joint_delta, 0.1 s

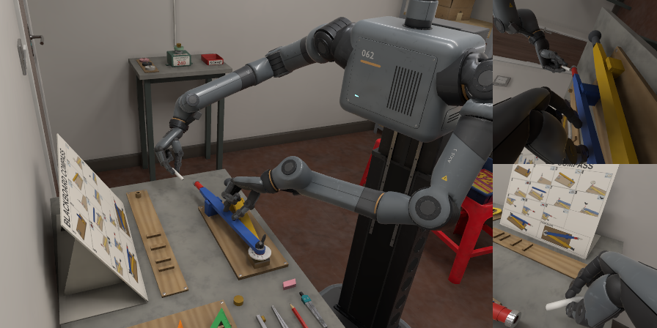R joints -22 61 5 90 98 -42 -9, 423 -513 76, 4 48 -88, 98 -17 -5, 0, tips 14 37 123, 24 54 124, 6 45 64, -14 43 56. L joints 28 9 -81 86 -18 -38 11, 418 -224 79, 62 -9 -78, -3 99 -14, 13, tips 17 -26 124, 25 -67 125, 6 -43 75, -13 -40 66. Torso joints 753. Camera 1057 527 791, -59 -64 -49, -76 65 6

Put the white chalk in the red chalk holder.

R486497511477551452589501t508521492i498480490m500500500r500500500 L496502501490499509505510t506510501i500499500m500500500r500500500
